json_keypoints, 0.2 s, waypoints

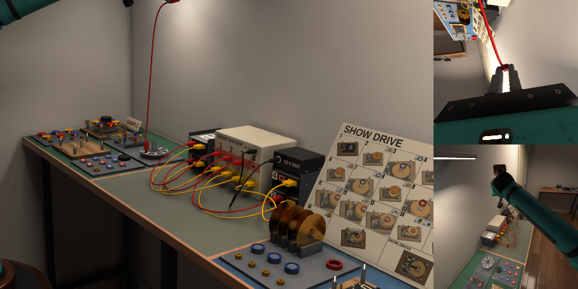R 471 -490 556, 23 -88 -42, 97 25 0, 13. Camera -761 -1619 576, 77 58 -27, 61 -79 3
{"arm": {"points": [443.1, -385.3, 607.1, 454.6, -494.7, 556.3, 487.0, -486.3, 556.5]}}

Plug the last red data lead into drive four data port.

{"arm": {"points": [372.3, -369.6, 607.5, 390.2, -477.3, 556.7, 409.9, -472.1, 556.8]}}
